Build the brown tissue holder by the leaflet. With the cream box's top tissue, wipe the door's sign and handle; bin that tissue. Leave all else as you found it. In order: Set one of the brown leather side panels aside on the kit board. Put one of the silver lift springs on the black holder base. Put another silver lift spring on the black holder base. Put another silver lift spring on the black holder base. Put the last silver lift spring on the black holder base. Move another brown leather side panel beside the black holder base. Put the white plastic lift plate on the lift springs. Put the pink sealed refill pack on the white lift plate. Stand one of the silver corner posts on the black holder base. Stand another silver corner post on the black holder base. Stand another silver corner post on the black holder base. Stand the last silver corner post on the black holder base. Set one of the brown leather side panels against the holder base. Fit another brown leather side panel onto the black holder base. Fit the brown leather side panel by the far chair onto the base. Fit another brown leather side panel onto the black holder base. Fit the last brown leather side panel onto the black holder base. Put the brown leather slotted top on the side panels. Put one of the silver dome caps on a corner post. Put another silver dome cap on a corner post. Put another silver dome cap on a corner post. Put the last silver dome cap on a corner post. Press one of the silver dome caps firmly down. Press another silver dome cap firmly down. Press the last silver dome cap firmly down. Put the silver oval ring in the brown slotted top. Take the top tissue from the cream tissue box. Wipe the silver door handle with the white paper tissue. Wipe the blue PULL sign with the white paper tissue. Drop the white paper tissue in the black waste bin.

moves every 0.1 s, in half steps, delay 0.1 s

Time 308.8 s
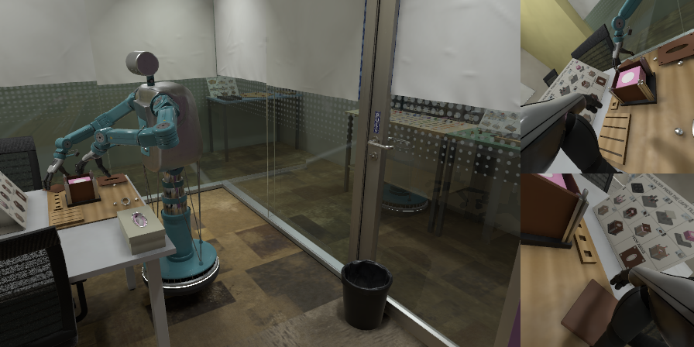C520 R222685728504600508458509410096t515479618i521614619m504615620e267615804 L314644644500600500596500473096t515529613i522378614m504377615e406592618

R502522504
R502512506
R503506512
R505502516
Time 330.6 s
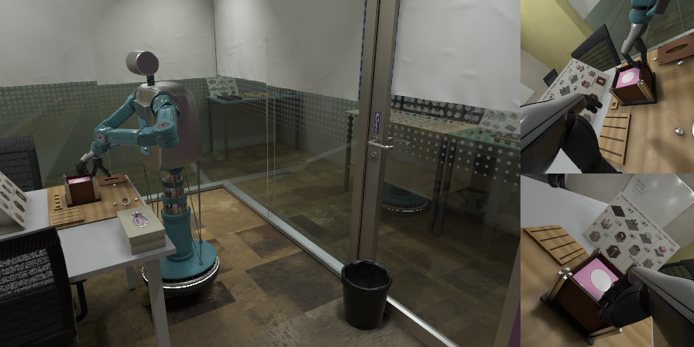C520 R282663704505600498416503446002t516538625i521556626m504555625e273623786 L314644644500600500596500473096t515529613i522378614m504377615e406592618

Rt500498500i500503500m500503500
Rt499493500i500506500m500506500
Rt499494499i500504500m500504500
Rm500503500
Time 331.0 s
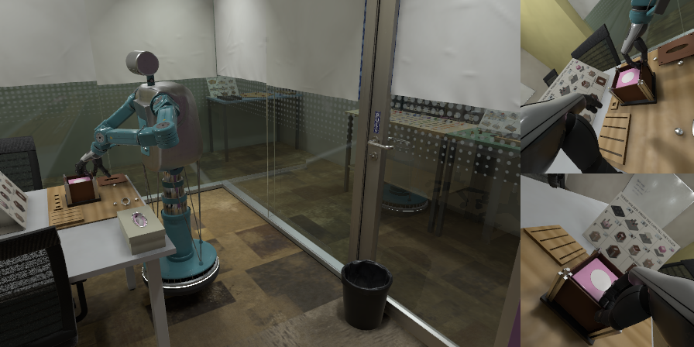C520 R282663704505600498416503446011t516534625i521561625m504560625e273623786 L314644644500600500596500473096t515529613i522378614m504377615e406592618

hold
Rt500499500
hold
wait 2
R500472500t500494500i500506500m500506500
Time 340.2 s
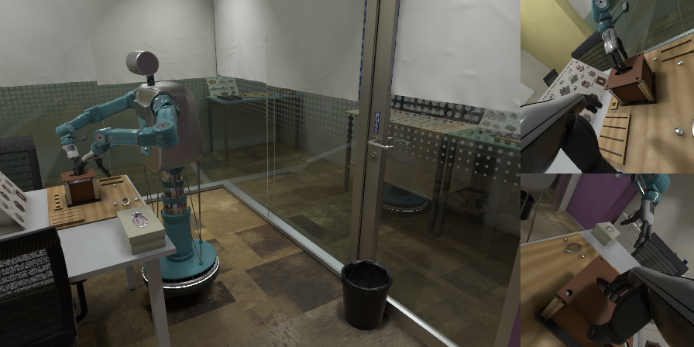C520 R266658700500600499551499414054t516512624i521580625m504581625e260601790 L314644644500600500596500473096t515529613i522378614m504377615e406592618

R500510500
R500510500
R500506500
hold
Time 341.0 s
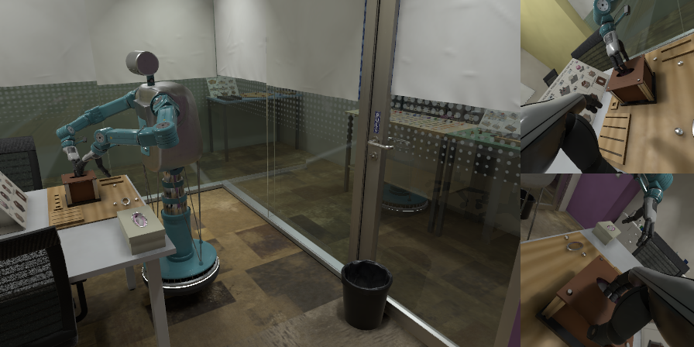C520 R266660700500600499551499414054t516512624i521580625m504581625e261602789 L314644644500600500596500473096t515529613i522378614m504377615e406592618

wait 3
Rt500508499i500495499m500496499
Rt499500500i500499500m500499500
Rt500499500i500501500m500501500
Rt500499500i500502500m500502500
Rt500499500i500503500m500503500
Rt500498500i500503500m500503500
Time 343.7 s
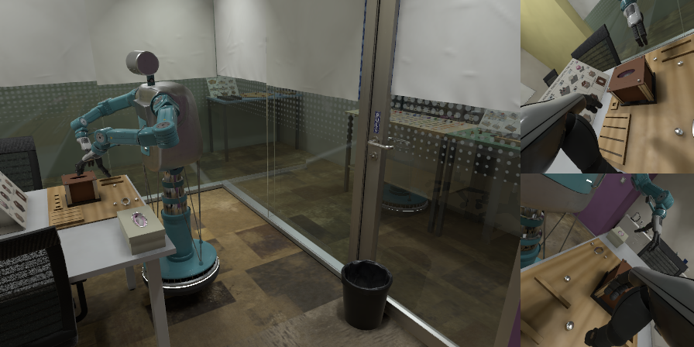C520 R266659739500600499550500414066t515506624i521587625m504587626e266596826 L314644644500600500596500473096t515529613i522378614m504377615e406592618

R500574502
R500572500
R500568500
R500560500
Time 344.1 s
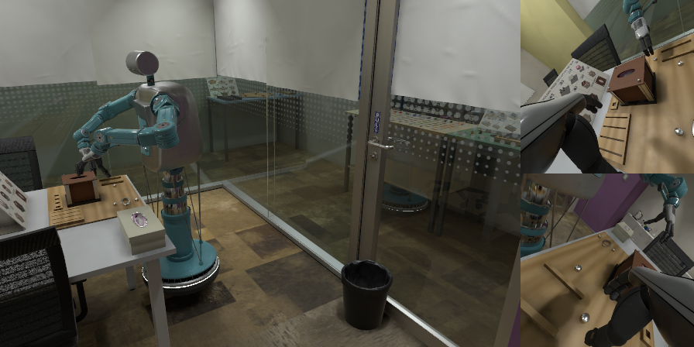C520 R266677740500600500550500414066t515506624i521587625m504587626e267604824 L314644644500600500596500473096t515529613i522378614m504377615e406592618

R500536498
hold
hold
hold
hold
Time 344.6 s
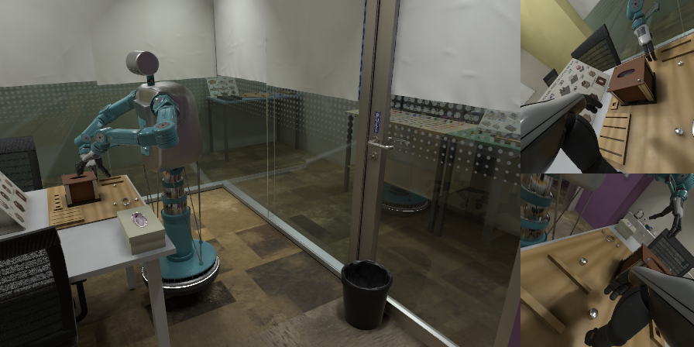C520 R266681740500600500551500414066t515506624i521587625m504587626e268606822 L314644644500600500596500473096t515529613i522378614m504377615e406592618

Rt500496500i500505501m500503500
Rt500489500i501512500m501509500
Rt500484499i502513500m502515500
Rt500486499i502512499m502515500
Ri501507499m501510500
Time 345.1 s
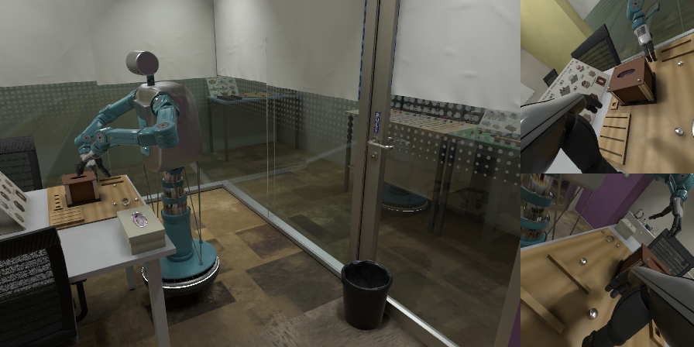C520 R266681740500600500550500414092t515493624i523601625m505599626e268606822 L314644644500600500596500473096t515529613i522378614m504377615e406592618

hold
hold
hold
Rt500510501i500495501m500495499
Rt500516501i500489501m500489499
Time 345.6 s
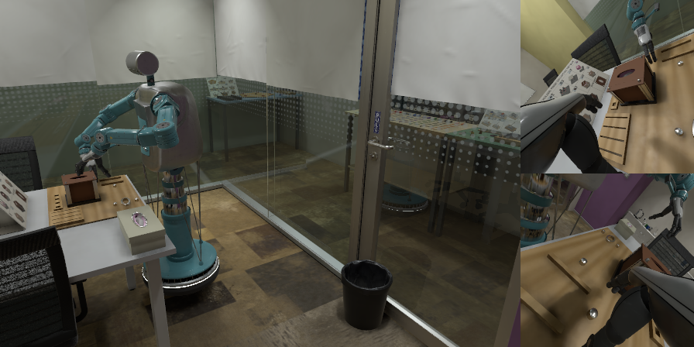C520 R266681740500600500550500414096t515488623i523605624m506606626e268606822 L314644644500600500596500473096t515529613i522378614m504377615e406592618

Rt500515501i500487501m500489500
Rt500512500i500489500m500488500
Rt500513500i500490500m500488500
Rt500514500i500490500m501488500
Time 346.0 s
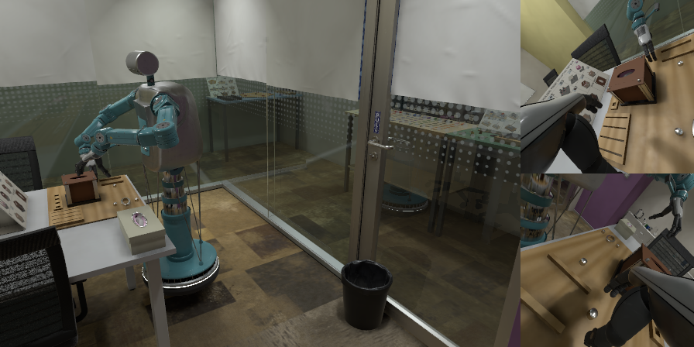C520 R266681740500600500550500414069t515506624i523590626m506591625e268606822 L314644644500600500596500473096t515529613i522378614m504377615e406592618

Rt500513500i500490500m501488500
Rt500510500i500490500m500488500
Rt500507500i500489500m500488500
Rt500502500i500495500m500495500
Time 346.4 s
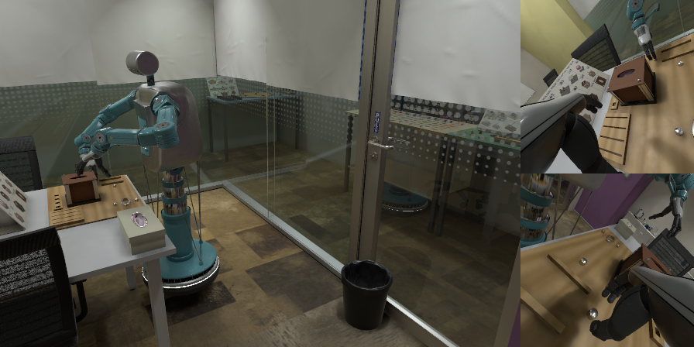C520 R266681740500600500550500414040t515521624i523577626m506576625e268606822 L314644644500600500596500473096t515529613i522378614m504377615e406592618

Rt500502500i500494500m500495500
Ri500497499m500499499
Rt500507499i500495499m500496499
Rt500501500i500498500m500499500
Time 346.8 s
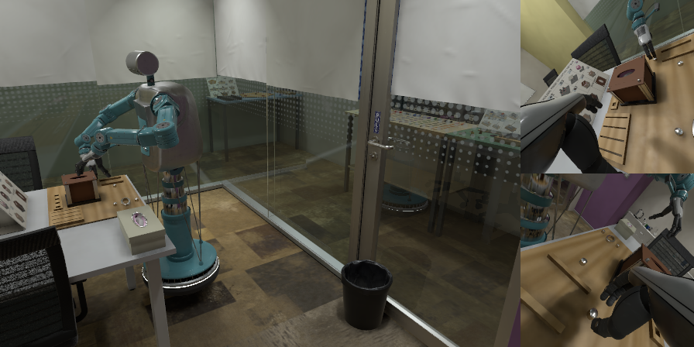C520 R266681740500600500550500414031t515524624i523570625m506570625e268606822 L314644644500600500596500473096t515529613i522378614m504377615e406592618

Rt500505499i500497500m500497500
Rt500498500i500501500m500500501
Rt500498500
hold
hold
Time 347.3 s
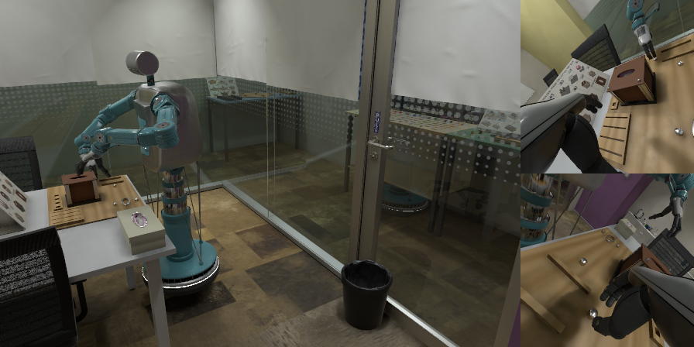C520 R266681740500600500550500414029t515525624i523569625m507569625e268606822 L314644644500600500596500473096t515529613i522378614m504377615e406592618

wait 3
R500510500
R502526500
R502534500500502500500
R502532500
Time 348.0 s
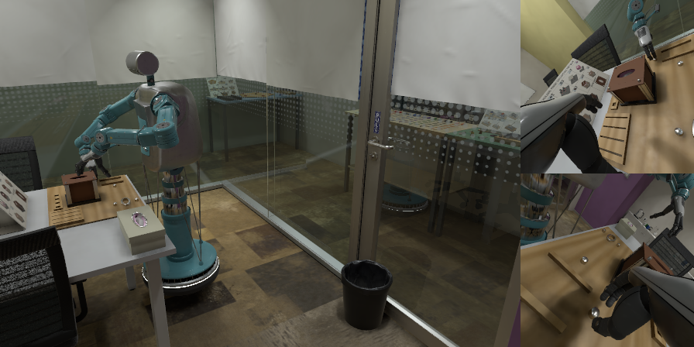C520 R266684740500600500550500414029t515525624i523570625m507569626e268607822 L314644644500600500596500473096t515529613i522378614m504377615e406592618

R500522500
hold
R500502500
hold
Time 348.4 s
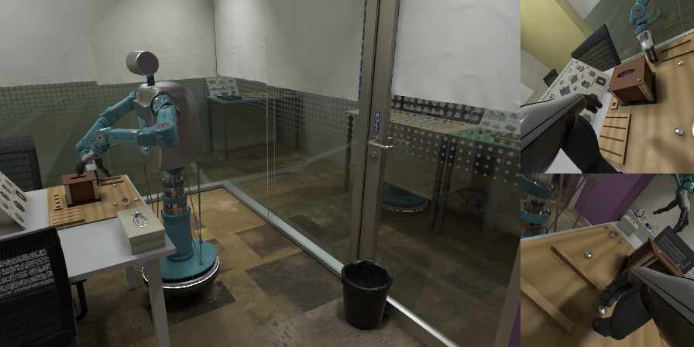C520 R266688740500600500550500413029t515525624i523570625m507569626e269610821 L314644644500600500596500473096t515529613i522378614m504377615e406592618

hold
Rt500504500i500496500m500494499
Rm500494499
Rt500504500m500495500
Rt500503500i500496500m500496500
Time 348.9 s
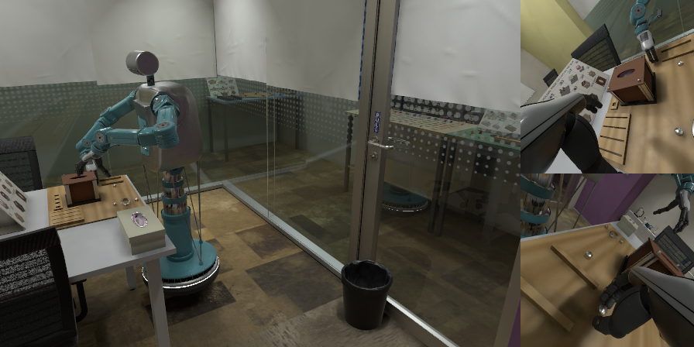C520 R266688740500600500550500413022t515528624i523566625m507564625e269610821 L314644644500600500596500473096t515529613i522378614m504377615e406592618

Rt500503500i500496500m500496500
Rt500503500i500496500m500495500
Rt500503500i500496500m500496500
Rt500504500i500496500m500498500
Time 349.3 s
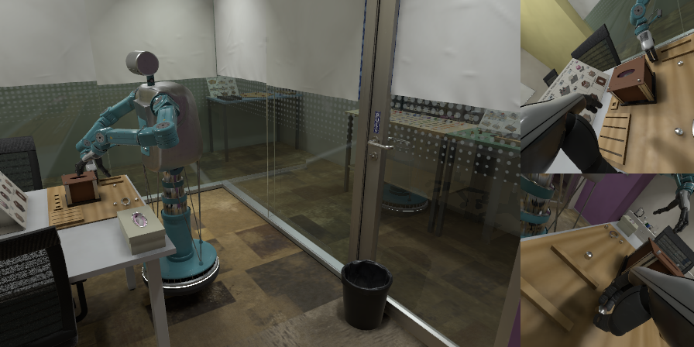C520 R266688740500600500550500413015t515531624i523562625m507559625e269610821 L314644644500600500596500473096t515529613i522378614m504377615e406592618

Rt500499500i500496500m500501500
Ri500495500
Rt500503499i500500499m500498499
Rt500509498i500499499m500495499
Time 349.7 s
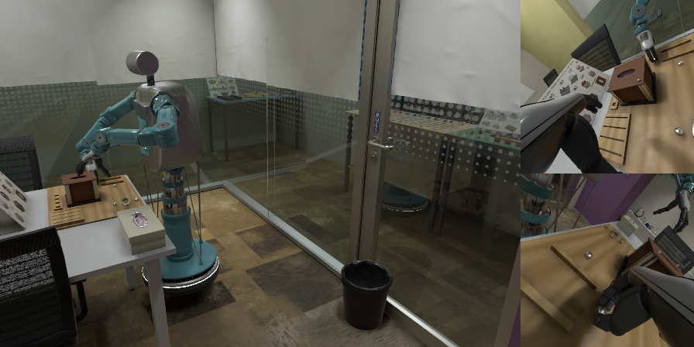C520 R266688740500600500550500413014t515530624i524558625m507560625e269610821 L314644644500600500596500473096t515529613i522378614m504377615e406592618

Rm500496499
R500484500t500506499
R500456500i499498499e490472509
R500428498t500507498i499497499m499496498
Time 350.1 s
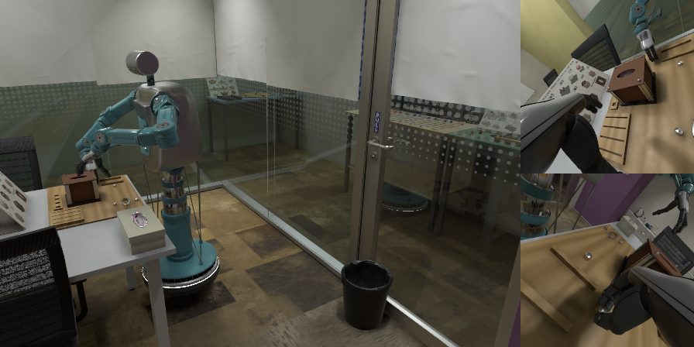C520 R266684740500600500550500413012t515532624i524559625m507559626e268607822 L314644644500600500596500473096t515529613i522378614m504377615e406592618

R500414498
R495412486
R486414467t501508498m500495498
R477428441t501509498i500496499
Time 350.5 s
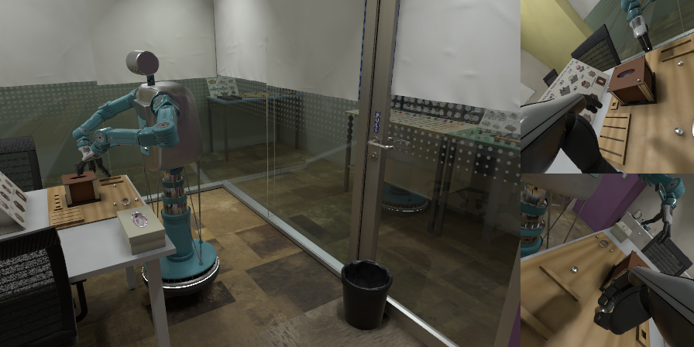C520 R265668738499600500550500413011t516533624i523559625m506559625e267601824 L314644644500600500596500473096t515529613i522378614m504377615e406592618

R469448416
R464462400
R462466396t500509497m500494498e476492395
R462468398i499496499e482486393
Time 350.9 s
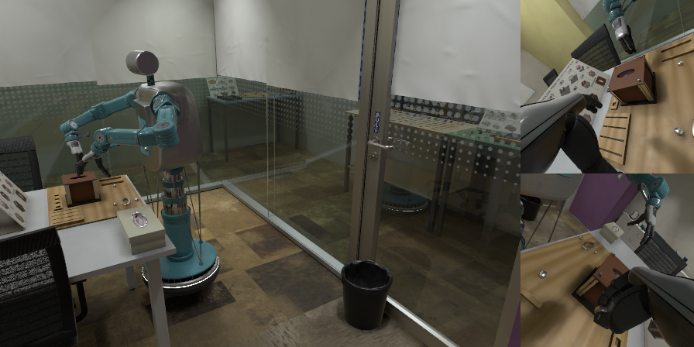C520 R259657719500600500550500413011t516533624i524559625m506559625e261599810 L314644644500600500596500473096t515529613i522378614m504377615e406592618

R462470400
R467476410
R474488429
R484498457
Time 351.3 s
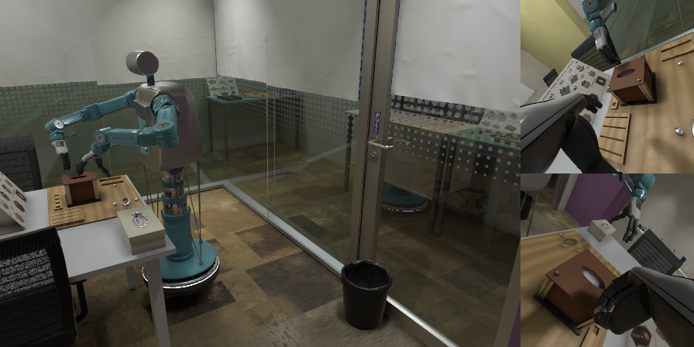C520 R252652699500600500550500413010t516533624i524559625m507558626e259597788 L314644644500600500596500473096t515529613i522378614m504377615e406592618

R491500482
hold
hold
R500500500
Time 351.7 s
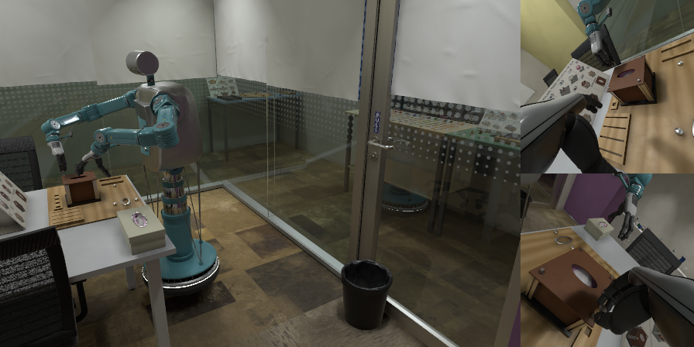C520 R250652696500600500550500413010t516533624i524559625m507558626e260597781 L314644644500600500596500473096t515529613i522378614m504377615e406592618

R500504500498500502500
R498512502494500504500
R498518502492500504500
R500518502
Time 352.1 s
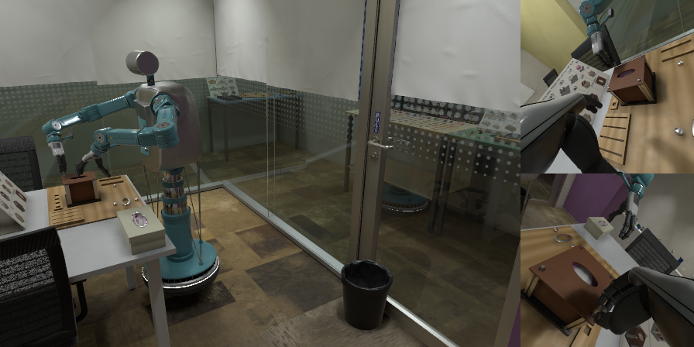C520 R250654696497600496550498413010t516533624i524559625m507558626e261598783 L314644644500600500596500473096t515529613i522378614m504377615e406592618

R500514500
hold
R500504500
R500506500
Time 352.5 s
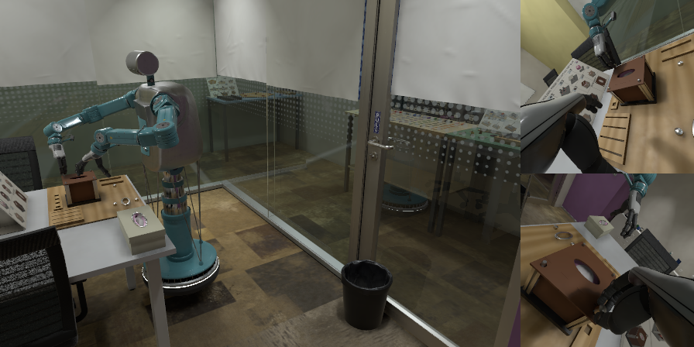C520 R250656696497600496550498413010t516533624i524559625m507558626e261600783 L314644644500600500596500473096t515529613i522378614m504377615e406592618

R500506500
R502506500
hold
hold
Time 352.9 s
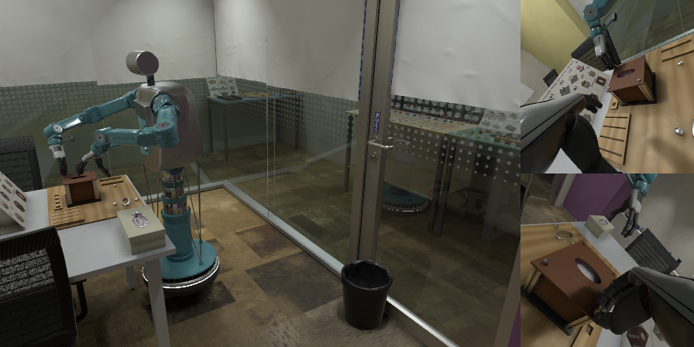C520 R250657696497600496550498413010t516533624i524559625m507558626e261600783 L314644644500600500596500473096t515529613i522378614m504377615e406592618

hold
R500502500t500505499i499498499m500497498
Rt500501500i500499500m500499500
R500500500t500499500i500501500m500501500
Rt500499500i500502500m500502500
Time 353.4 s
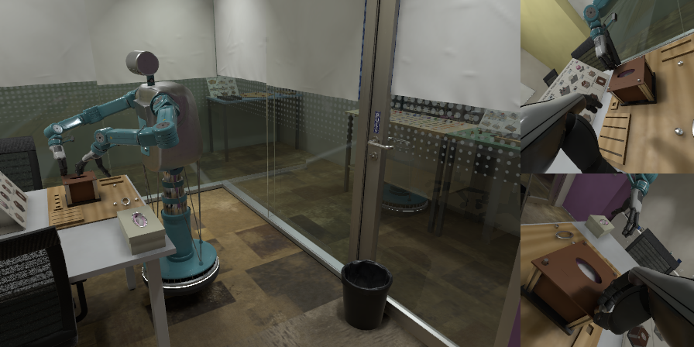C520 R250657696497600496550498413013t516532625i524559625m507559626e261600783 L314644644500600500596500473096t515529613i522378614m504377615e406592618

Rt500498500i500503500m500502500
Rt500497500i500503500m500503500
Rt500492500i500508500m500510500
Rt500494500m500508499
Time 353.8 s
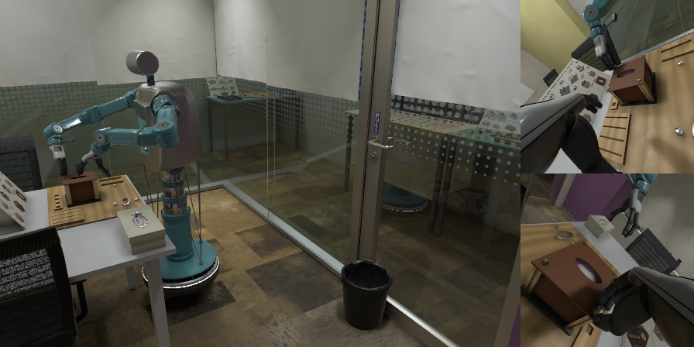C520 R250657696497600496550498413021t516528625i524564625m507564626e261600783 L314644644500600500596500473096t515529613i522378614m504377615e406592618

hold
hold
hold
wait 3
R500472500
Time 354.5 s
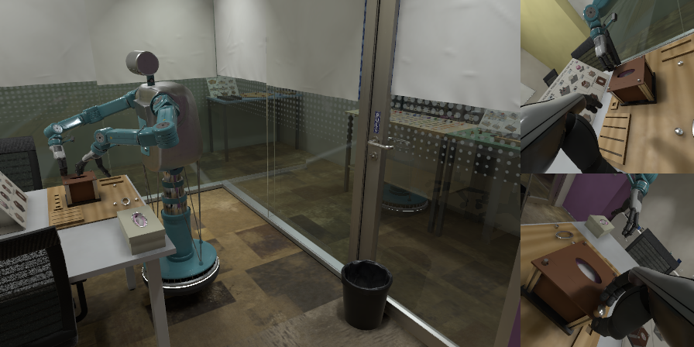C520 R250657696497600496550498413030t516524624i524569625m507569625e261600783 L314644644500600500596500473096t515529613i522378614m504377615e406592618

R504448504
R531456524502500500500e488474539
R561480547e490484565
R577496560502500498500e494494576
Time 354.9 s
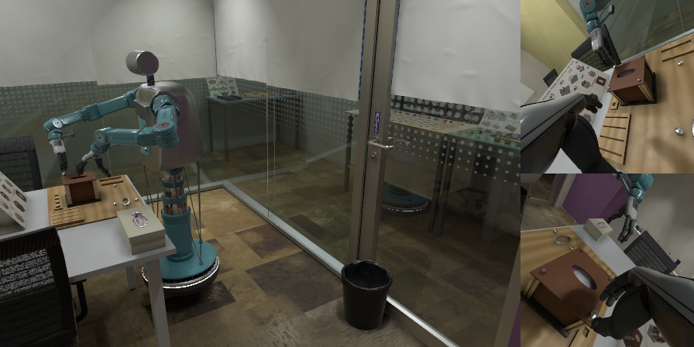C520 R252650698497600496550498413030t516524624i524569625m507569625e259597786 L314644644500600500596500473096t515529613i522378614m504377615e406592618

R582504564e500500574
R584508565502500498500e504500570
R586508565504498498500e506500564
R586508565e509500560
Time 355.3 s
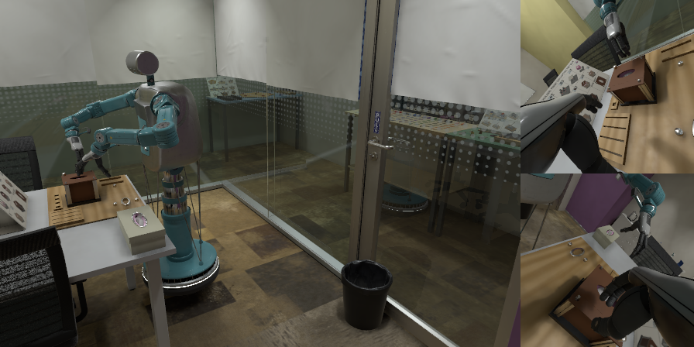C520 R271650713497600498550499413030t516524624i524569625m507569625e259596806 L314644644500600500596500473096t515529613i522378614m504377615e406592618

R584508564502500496500e513504555
R582510562502500496500e515504551
R579520560e515508545
R561538547502500498500
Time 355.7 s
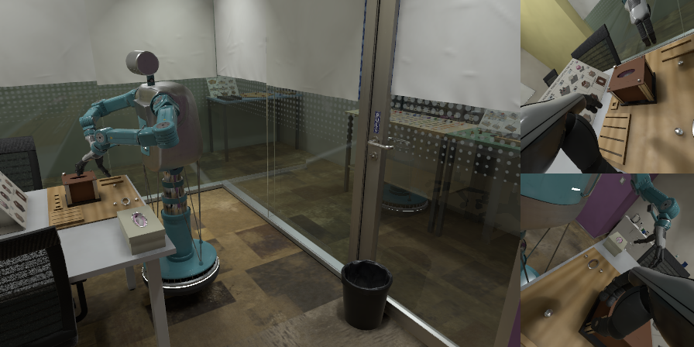C520 R289652726499600499550500413030t516524624i524569625m507569625e262596817 L314644644500600500596500473096t515529613i522378614m504377615e406592618

R542558532
R521566517
R506570508
R500570500
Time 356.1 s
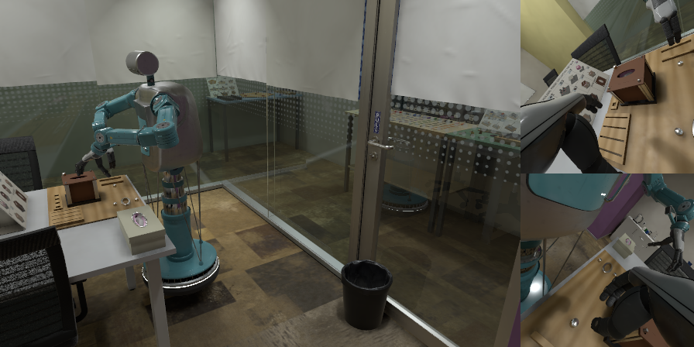C520 R297664732500600500550500413030t516524624i524569625m507569625e265603820 L314644644500600500596500473096t515529613i522378614m504377615e406592618

R500570498
R500564500
R500556502
R500534500
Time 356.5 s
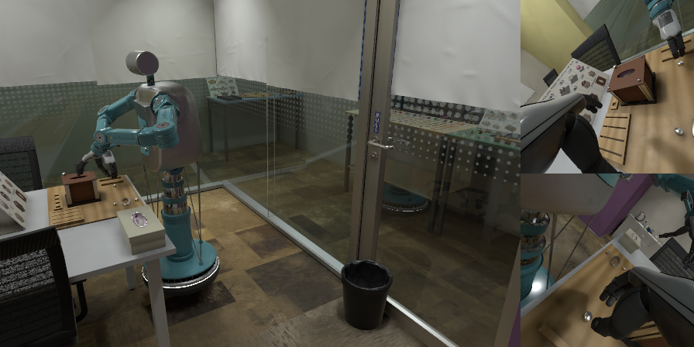C520 R297677732500600500550500413030t516524624i524569625m507569625e267608818 L314644644500600500596500473096t515529613i522378614m504377615e406592618

hold
hold
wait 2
R500502500
R500518498
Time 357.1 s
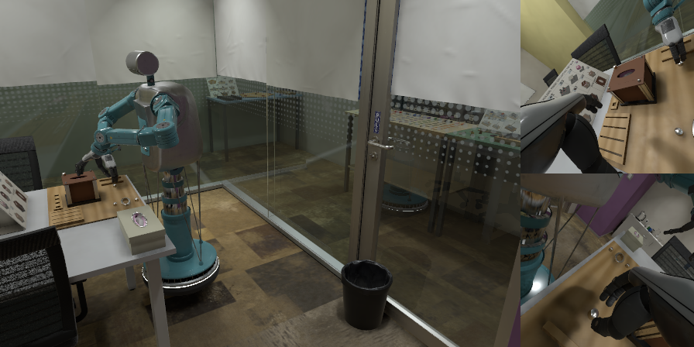C520 R297681732500600500550500413030t516524624i524569625m507569625e268610818 L314644644500600500596500473096t515529613i522378614m504377615e406592618

R500532496502500500500
R502534498
R502528498
R500516500
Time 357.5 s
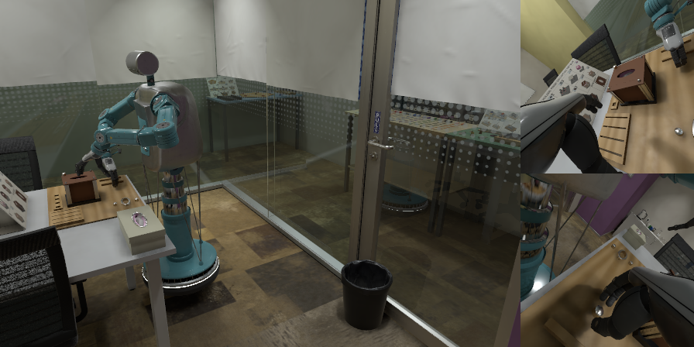C520 R297686732500600501550501413030t516524624i524569625m507569625e269612816 L314644644500600500596500473096t515529613i522378614m504377615e406592618

hold
hold
R500500500t500503500i500498500m499498500
Rt500506500i500495500m499496500
Rm500496500
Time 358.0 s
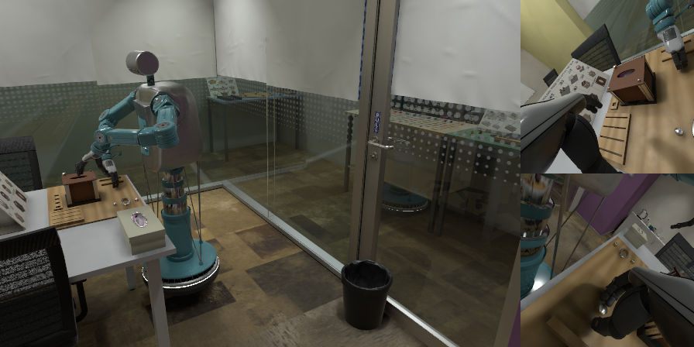C520 R297689732500600501550501413026t516527624i524567625m506568625e269613816 L314644644500600500596500473096t515529613i522378614m504377615e406592618

Rt499505500i500495500m500496500
Rt499504500i500495500m500496500
Rt500504500i500495500m500496500
Rt500505500i500495500m500496500
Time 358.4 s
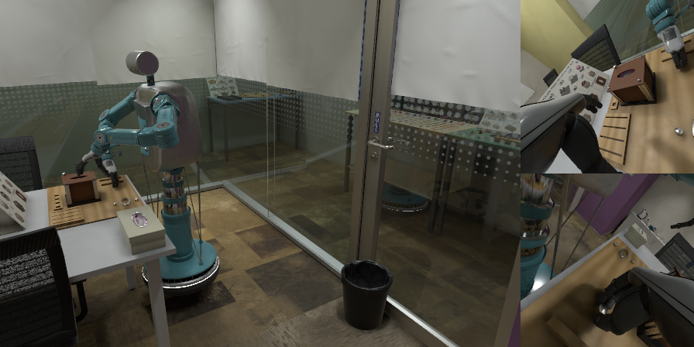C520 R297689732500600501550501413015t515532625i524561625m506563625e269613816 L314644644500600500596500473096t515529613i522378614m504377615e406592618

Rt500505500i500495500m500496500
Rt500499500i499500500m500495500
Rt500504499i499498499m500499500
Rt501509497i499496498m500498498
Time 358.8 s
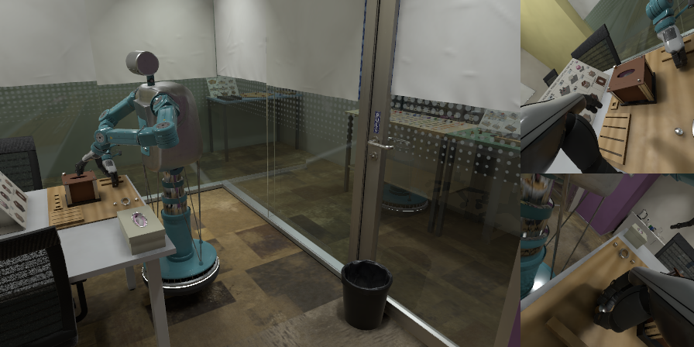C520 R297688732500600501550501413013t515532625i524560626m506560626e269613816 L314644644500600500596500473096t515529613i522378614m504377615e406592618

Rt501510497
hold
R500496500
R500472500i499495499m500497499
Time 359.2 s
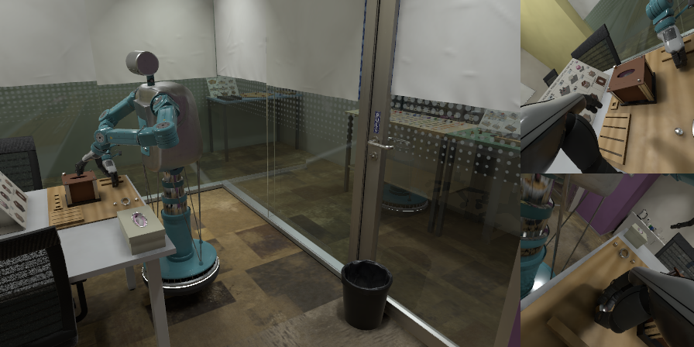C520 R297688732500600501550501413011t515534624i524560625m506561625e269613816 L314644644500600500596500473096t515529613i522378614m504377615e406592618

R500444500
R500426500e484462509
R498418496
R489414489t501509498i499494498m500496499
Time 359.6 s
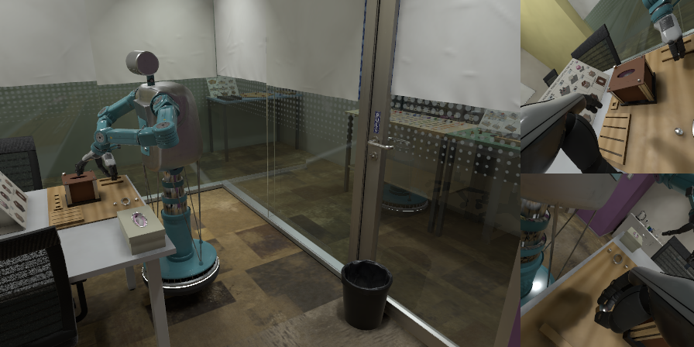C520 R297676732499600500550501413011t515534624i524560626m507561625e267609817 L314644644500600500596500473096t515529613i522378614m504377615e406592618

R477416477500500498500t501510497
R458428460m499495498
R445442443
R436450435
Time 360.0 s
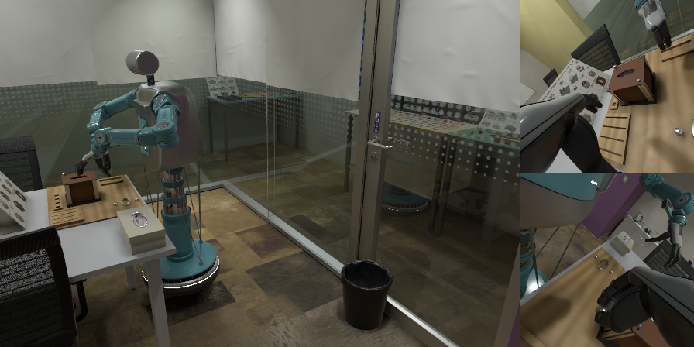C520 R289659724500600500550500413010t515535624i524559626m506560625e262600813 L314644644500600500596500473096t515529613i522378614m504377615e406592618

R436458437
R447472449
R462484462
R479494479
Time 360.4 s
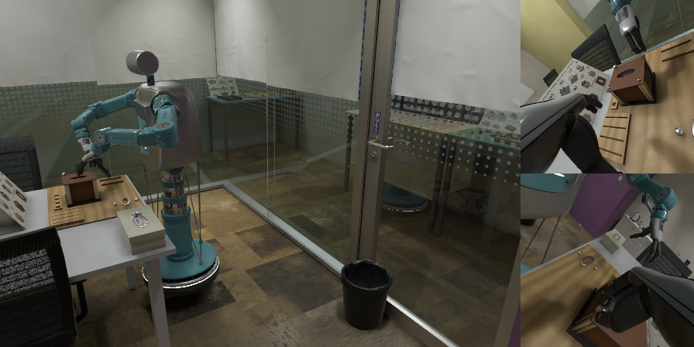C520 R278652713501600500550500413010t515535624i524559626m506560625e260597803 L314644644500600500596500473096t515529613i522378614m504377615e406592618

hold
hold
hold
hold
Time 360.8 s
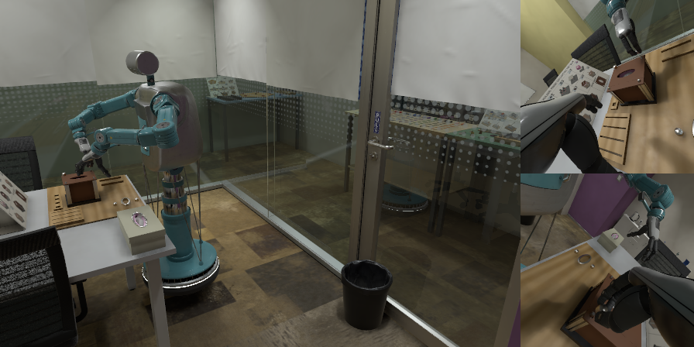C520 R277652712500600500550500413010t515535624i524559626m506560625e259597802 L314644644500600500596500473096t515529613i522378614m504377615e406592618

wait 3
R500510504496500498500
R500518506494500496500
R500518504i498493497
R500514500
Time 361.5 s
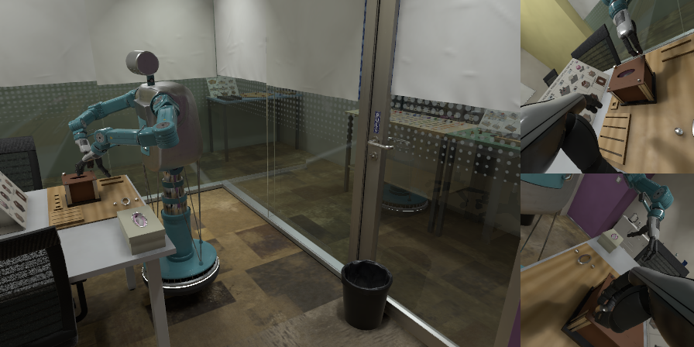C520 R277654712502600498550497413010t515535624i524559626m506560625e260599804 L314644644500600500596500473096t515529613i522378614m504377615e406592618

R502510500e498498498
R500506500
R498504500
R500506500
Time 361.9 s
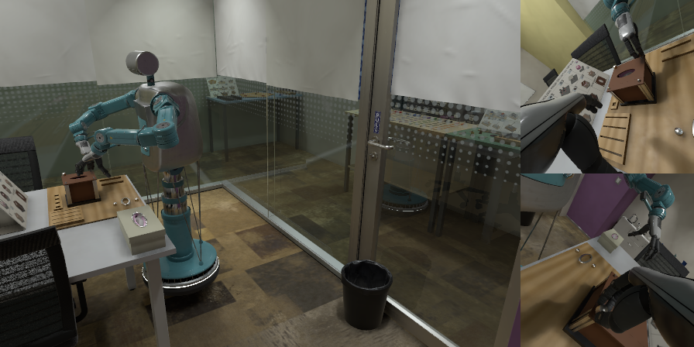C520 R277656712502600498550497413010t515534624i524559625m506560625e260599804 L314644644500600500596500473096t515529613i522378614m504377615e406592618

R502506500
R500506500
hold
Ri499495499m501497499
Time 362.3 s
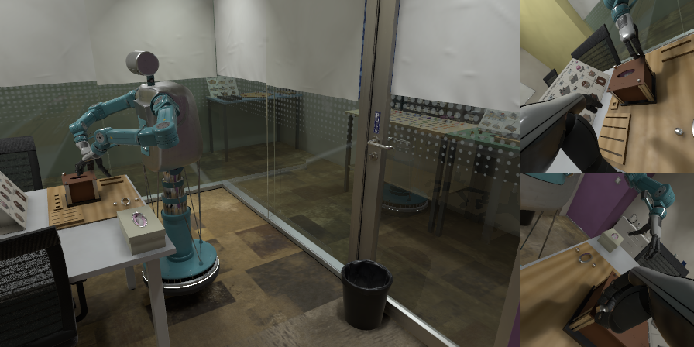C520 R277657712502600497550497413010t515534624i524558625m506559624e260600804 L314644644500600500596500473096t515529613i522378614m504377615e406592618

hold
hold
R500500500
R500496500
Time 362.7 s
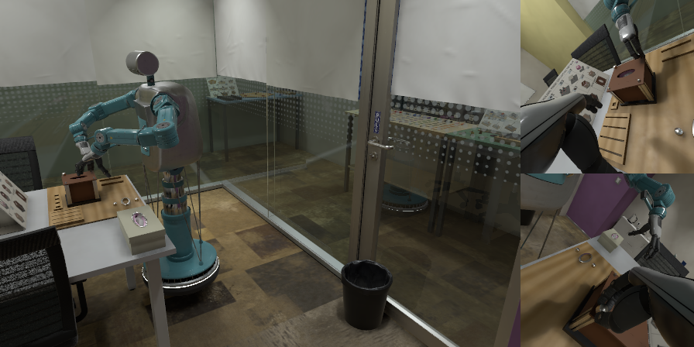C520 R277657712502600497550497413010t515534624i524559625m507560624e260600804 L314644644500600500596500473096t515529613i522378614m504377615e406592618

hold
Rt501507498i499495498m500498499
hold
hold
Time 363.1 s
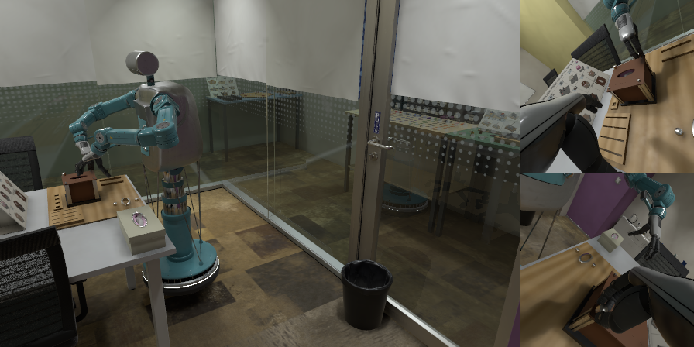C520 R277656712502600498550497413010t515534624i524559625m507560625e260599804 L314644644500600500596500473096t515529613i522378614m504377615e406592618

hold
R500498500
hold
R498498500
